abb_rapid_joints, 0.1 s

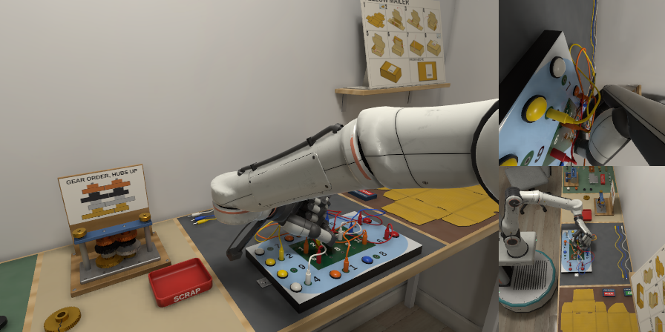R joints -13 10 108 -95 95 16, 538 -140 47, -44 -74 -51, 87 -49 -4, 0, tips 25 52 154, 26 76 157, 9 63 93, -14 59 84, -30 58 76. Torso joints 296. Base. Camera 90 313 419, 84 -44 -31, -48 -88 -3
MoveAbsJ [-12.6,10.3,108.1,-95.3,95.4,15.8], vmax, fine, tool0;
g_MoveTo 0.0;
Set_thumb [25.4,52.2,154.4];
Set_index [26.2,76.4,156.7];
Set_middle [9.1,62.7,93.4];
Set_ring [-13.8,59.1,83.7];
Set_little [-30.4,57.7,76.0];
Set_torso [295.7];
Set_base [0.0,0.0,0.0];

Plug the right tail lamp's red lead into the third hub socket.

MoveAbsJ [-12.5,10.0,108.0,-94.3,94.6,16.1], vmax, fine, tool0;
Set_thumb [26.2,55.3,153.2];
Set_index [26.6,73.9,155.5];
Set_middle [9.0,63.1,93.4];
Set_ring [-14.0,59.3,83.3];
Set_little [-29.8,57.7,76.2];
Set_base [-0.1,0.1,0.0];
